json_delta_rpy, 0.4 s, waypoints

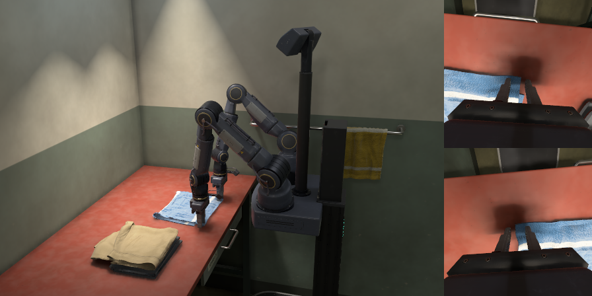R 387 -135 834, 0 3 -100, 0 100 3, 30. L 392 145 834, 1 -3 -100, 0 100 -3, 31. Base. Camera -208 1784 1768, 27 -91 -32, -96 -28 -2

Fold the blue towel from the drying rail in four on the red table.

{"right": {"position": {"x": -0.2, "y": 5.6, "z": -2.5}, "rotation": {"roll": -0.5, "pitch": 0.2, "yaw": 0.0}, "grip": 0.18}, "left": {"position": {"x": -1.1, "y": -5.8, "z": -2.5}, "rotation": {"roll": 0.2, "pitch": 0.2, "yaw": 0.0}, "grip": 0.18}}
